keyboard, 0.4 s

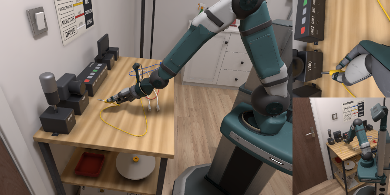R -131 461 660, -92 27 -28, 1 73 68, 3, tips 15 33 125, 16 57 126, 7 45 64. Base. Camera 525, 3 55 83, 100 -5 0

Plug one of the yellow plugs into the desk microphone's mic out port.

> a27 f12 s80 k12 e2 l5 x2 thumb 0 4 -1 index 0 -5 -2
